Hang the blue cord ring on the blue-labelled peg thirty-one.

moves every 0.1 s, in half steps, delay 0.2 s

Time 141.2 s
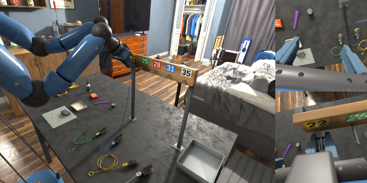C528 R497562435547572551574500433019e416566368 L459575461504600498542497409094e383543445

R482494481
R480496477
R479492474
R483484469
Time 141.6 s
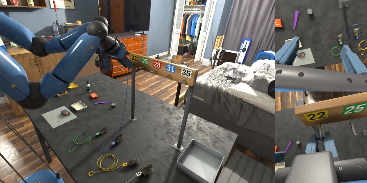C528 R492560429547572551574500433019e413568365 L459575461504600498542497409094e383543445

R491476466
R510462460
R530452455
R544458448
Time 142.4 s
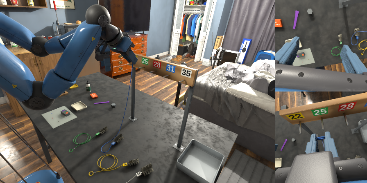C528 R503549410546572552574500433019e424564361 L459575461504600498542497409094e383543445

R564524443
R560530445
R557532448
R552530459
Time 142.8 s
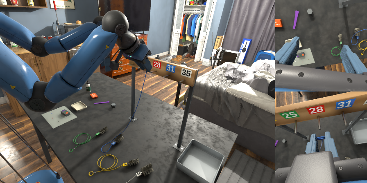C528 R517554398546572552574501433019e430562355 L459575461504600498542497409094e383543445

R543526473
R534516491
R527508508
R513504510
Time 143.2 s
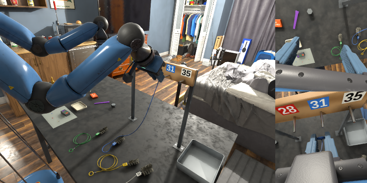C528 R528560391546572552574500433019e434560352 L459575461504600498542497409094e383543445

R502500504
hold
hold
hold
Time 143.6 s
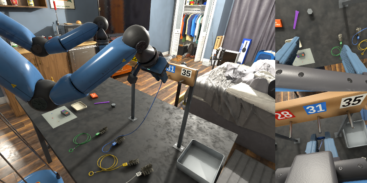C528 R530560393547572551574500433019e434559353 L459575461504600498542497409094e383543445

hold
hold
hold
hold
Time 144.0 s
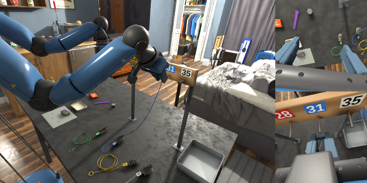C528 R530560393547572551574500433019e434559352 L459575461504600498542497409094e383543445

hold
hold
hold
hold
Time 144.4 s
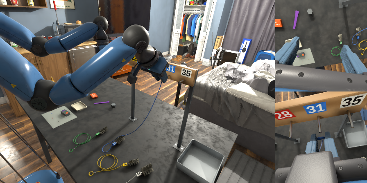C528 R529560393547572551574500433019e434559353 L459575461504600498542497409094e383543445

hold
hold
hold
R505500506
R510502513
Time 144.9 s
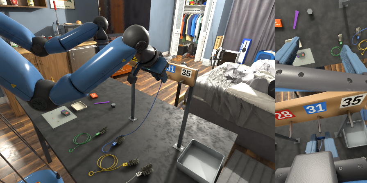C528 R529560393547572551574500433019e434559353 L459575461504600498542497409094e383543445

R512502514
R512502514
R513502515
R513502515
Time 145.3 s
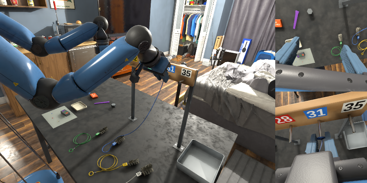C528 R532561396547572551574500433019e436558354 L459575461504600498542497409094e383543445

R512502514
R512502511
R507504508
R504506505
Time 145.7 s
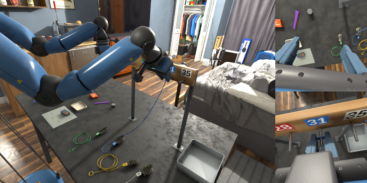C528 R535562399546572551574500433019e438556355 L459575461504600498542497409094e383543445

hold
R500500500
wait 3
R500498500500500500526
hold
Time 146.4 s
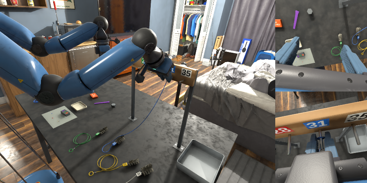C528 R536562400547572551574500433019e438556356 L459575461504600498542497409094e383543445

hold
hold
hold
hold
R493498492
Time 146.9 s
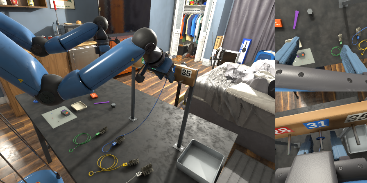C528 R536562400547572551574500433045e438556356 L459575461504600498542497409094e383543445

R482494481
R468490466499500502540
R453484449498500503540
R443480439498500503540
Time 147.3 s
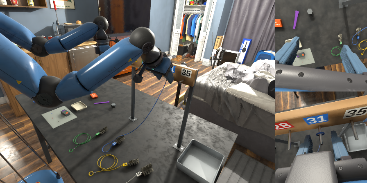C528 R532561395546573551574500433045e436558354 L459575461504600498542497409094e383543445

R440480437495500504540
R448484446495500504527
R462488461
R478494476
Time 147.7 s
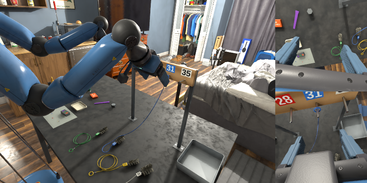C528 R520557382545575549574499432094e430562349 L459575460504600498542497409094e383543445

hold
R498500499
hold
hold
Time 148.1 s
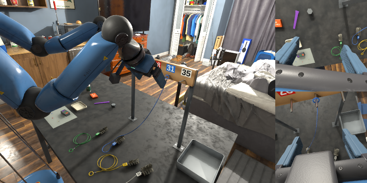C528 R517556379545575549574500433094e429563347 L459575461504600498542497409094e383543445

hold
hold
hold
hold
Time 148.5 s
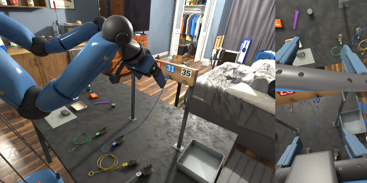C528 R517556379545575549574500433094e429563347 L459575461504600498542497409094e383543445

hold
hold
hold
hold
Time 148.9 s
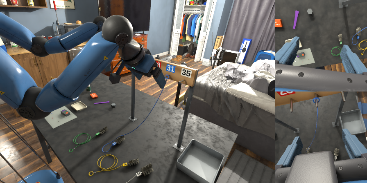C528 R517556379545575549574500433094e429563347 L459575461504600498542497409094e383543445

hold
hold
hold
hold
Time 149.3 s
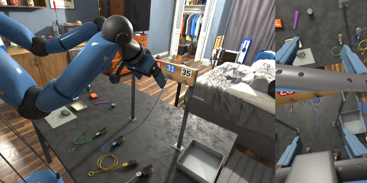C528 R517556379545575549574500433094e429563347 L459575461504600498542497409094e383543445

done
